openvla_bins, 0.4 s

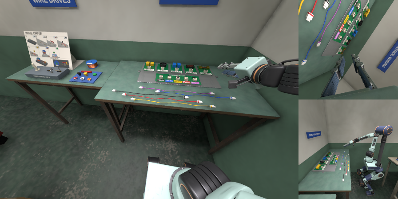R 376 -149 496, 3 -36 93, -69 -68 -24, 28. Base. Camera 1288, 0 -69 -73

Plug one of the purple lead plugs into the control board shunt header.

157 128 173 118 194 138 52 128 128 128
